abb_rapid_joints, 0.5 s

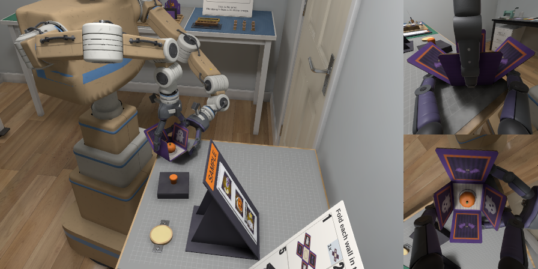R joints 111 14 -116 101 -66 13 104, 386 -151 56, 0 0 -100, 32 95 0, 107, tips 0 -66 148, 0 57 150. L joints 66 -11 -94 22 -38 61 118, 394 -130 20, -30 -92 -26, -95 31 0, 126, tips 0 75 146, 0 -74 147. Torso joints 444. Base. Camera 818 -936 727, -30 74 -59, 92 39 1
T_ROB_R: MoveAbsJ [110.6,14.1,-116.0,101.2,-65.7,13.2,104.5], vmax, fine, tool0;
T_ROB_R: g_MoveTo 107.1;
T_ROB_R: Set_thumb [0.0,-66.5,148.3];
T_ROB_R: Set_index [0.0,57.3,150.1];
T_ROB_L: MoveAbsJ [65.8,-11.1,-94.1,21.8,-38.4,61.3,118.1], vmax, fine, tool0;
T_ROB_L: g_MoveTo 126.1;
T_ROB_L: Set_thumb [0.0,74.8,145.9];
T_ROB_L: Set_index [0.0,-74.3,146.8];
Set_torso [443.7];
Set_base [0.0,0.0,0.0];

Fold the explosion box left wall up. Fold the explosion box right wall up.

T_ROB_R: MoveAbsJ [110.4,14.1,-116.0,101.2,-65.6,13.0,104.4], vmax, fine, tool0;
T_ROB_R: g_MoveTo 88.1;
T_ROB_R: Set_thumb [0.0,-56.5,148.2];
T_ROB_R: Set_index [0.0,46.8,148.9];
T_ROB_L: MoveAbsJ [65.7,-11.2,-93.5,22.1,-38.9,60.6,117.6], vmax, fine, tool0;
T_ROB_L: Set_thumb [0.0,74.6,146.1];
T_ROB_L: Set_index [0.0,-73.9,146.9];
Set_base [-0.1,0.0,0.0];
